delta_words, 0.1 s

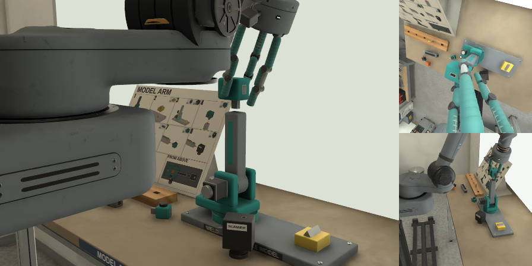R 84 81 873, -27 93 26, 94 20 27, 48. Base. Camera 373, 0 19 98, 100 1 0

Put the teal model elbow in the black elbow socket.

R down 6 away 1 tipaway 1 tipright 1 close 3 B500500500
